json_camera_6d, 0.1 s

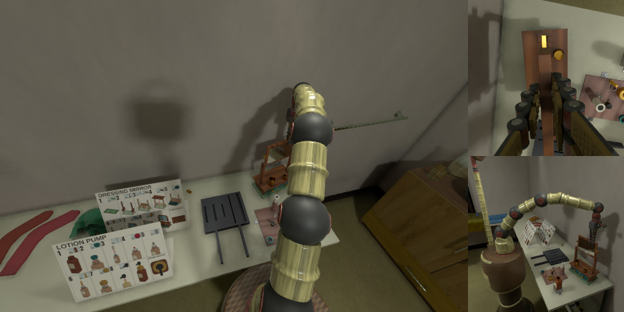R 314 -93 1016, 1 73 68, 45 61 -66, 13. Base. Head -33 43. Camera 1016, 0 -73 -69
{"arm": {"position": [0.314, -0.093, 1.016], "rotation": [0.894, -0.310, 0.323, 0.447, 0.608, -0.656], "gripper": 0.013}, "base": [0.000, 0.000, 0.000], "head": [-0.579, 0.749]}

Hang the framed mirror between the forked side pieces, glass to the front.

{"arm": {"position": [0.314, -0.077, 1.031], "rotation": [0.894, -0.306, 0.326, 0.447, 0.608, -0.656], "gripper": 0.000}, "base": [0.000, 0.000, 0.000], "head": [-0.579, 0.750]}
